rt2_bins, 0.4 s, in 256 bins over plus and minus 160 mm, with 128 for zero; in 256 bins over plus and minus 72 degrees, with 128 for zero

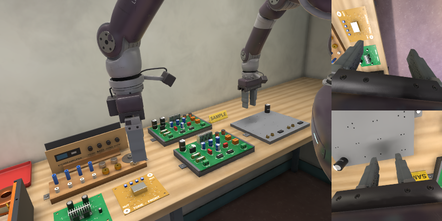R 362 -495 86, 0 1 -100, 57 82 1, 36. L 494 178 235, 0 0 -100, -59 81 0, 94. Base. Camera 205 538 482, 47 -81 -36, -88 -46 -11

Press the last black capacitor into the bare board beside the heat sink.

0 91 60 127 128 128 128 156 128 128 128 128 128 128 0 128 128 128
